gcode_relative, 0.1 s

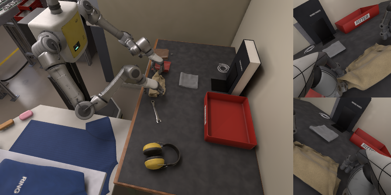R 659 -170 968, 3 10 -100, 100 7 3, 79, tips 11 3 134, 25 98 136, 7 98 135, -11 100 132. L 657 33 955, 2 -14 -99, -100 8 -3, 0, tips 18 -47 132, 25 -62 135, 7 -62 135, -11 -57 131. Base. Camera 761 -887 1820, -12 61 -78, 98 19 -1

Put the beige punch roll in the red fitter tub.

T1 G91 G1 X0.1 Y1.5 Z-2.2 A0.0 B0.0 C0.0 S79.2
